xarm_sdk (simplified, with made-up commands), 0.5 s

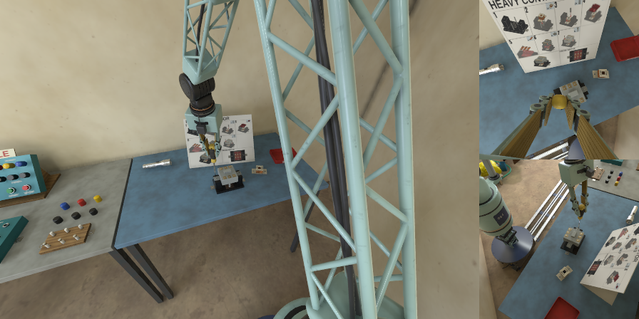R 745 66 246, 24 -11 -96, -51 -86 -3, 31. Base. Head -20 38. Camera 61 180 725, 74 -27 -61, -34 -94 0
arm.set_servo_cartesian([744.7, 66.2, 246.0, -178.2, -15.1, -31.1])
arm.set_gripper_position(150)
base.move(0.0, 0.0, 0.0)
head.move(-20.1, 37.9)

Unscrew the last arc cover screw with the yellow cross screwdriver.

arm.set_servo_cartesian([748.4, 67.3, 245.6, -178.4, -15.3, -69.2])
arm.set_gripper_position(0)
base.move(0.0, 0.1, 0.0)
